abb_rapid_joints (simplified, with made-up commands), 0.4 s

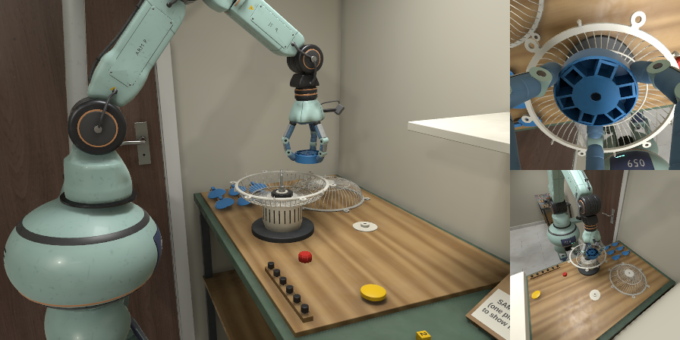R joints -3 25 98 0 50 136, 513 23 225, 4 0 -100, -69 -72 -3, 67, tips 0 -41 146, 37 22 146, -35 20 146. Torso joints 307. Base. Camera 19 -992 494, 31 91 -27, 94 -33 -3
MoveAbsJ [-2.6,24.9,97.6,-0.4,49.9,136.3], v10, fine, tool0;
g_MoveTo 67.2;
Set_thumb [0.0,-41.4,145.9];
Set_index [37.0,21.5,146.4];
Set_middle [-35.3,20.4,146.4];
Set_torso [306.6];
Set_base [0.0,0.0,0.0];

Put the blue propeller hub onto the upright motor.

MoveAbsJ [-3.9,16.9,112.8,-0.6,43.3,137.9], v200, fine, tool0;
g_MoveTo 52.7;
Set_thumb [0.0,-19.7,139.3];
Set_index [8.9,4.8,135.7];
Set_middle [-8.2,4.6,135.6];
Set_base [-0.1,-0.1,0.0];
